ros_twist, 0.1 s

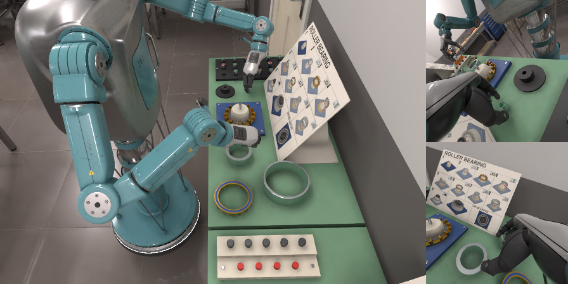R 419 -225 976, 0 42 -91, 100 0 0, 42, tips 15 7 124, 15 86 125, 7 44 74. L 476 156 886, 0 0 -100, 36 93 0, 19, tips 15 -23 124, 16 -71 125, 6 -43 74. Base. Camera 357 -808 1637, -3 67 -75, 100 0 -4

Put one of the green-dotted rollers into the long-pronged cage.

right_twist: {linear: {x: 0.000, y: 0.000, z: 0.000}, angular: {x: 0.00, y: 0.00, z: 0.00}}
right_gripper: {position: 0.042}
right_thumb: {thumb_x: 0.000, thumb_y: 0.000, thumb_z: 0.000}
right_index: {index_x: 0.000, index_y: 0.000, index_z: 0.000}
right_middle: {middle_x: 0.000, middle_y: 0.000, middle_z: 0.000}
left_twist: {linear: {x: 0.003, y: -0.001, z: -0.007}, angular: {x: 0.00, y: 0.00, z: 0.00}}
left_gripper: {position: 0.019}
left_thumb: {thumb_x: 0.000, thumb_y: 0.000, thumb_z: 0.000}
left_index: {index_x: 0.000, index_y: 0.000, index_z: 0.000}
left_middle: {middle_x: 0.000, middle_y: 0.000, middle_z: 0.000}
cmd_vel: {linear: {x: 0.000, y: 0.000}, angular: {z: 0.00}}
